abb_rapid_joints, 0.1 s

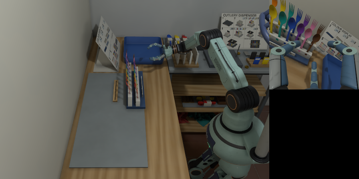R joints 73 58 74 92 78 -42, 406 -562 1039, 97 12 -22, 12 -99 -1, 85, tips 0 -51 148, 43 25 146, -43 25 146. Torso joints 303. Base. Camera 523 910 1973, -1 -76 -65, -100 -1 2
MoveAbsJ [72.8,58.3,73.6,91.7,78.0,-41.7], vmax, fine, tool0;
g_MoveTo 84.5;
Set_thumb [0.0,-50.7,147.5];
Set_index [43.4,25.1,146.5];
Set_middle [-43.3,24.9,146.4];
Set_torso [302.9];
Set_base [0.0,0.0,0.0];

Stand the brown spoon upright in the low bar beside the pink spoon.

MoveAbsJ [73.2,57.7,73.9,91.1,78.3,-41.5], vmax, fine, tool0;
g_MoveTo 87.5;
Set_thumb [0.0,-51.6,146.7];
Set_index [45.4,26.4,146.8];
Set_middle [-45.0,25.9,146.8];
Set_base [0.0,-0.1,0.0];
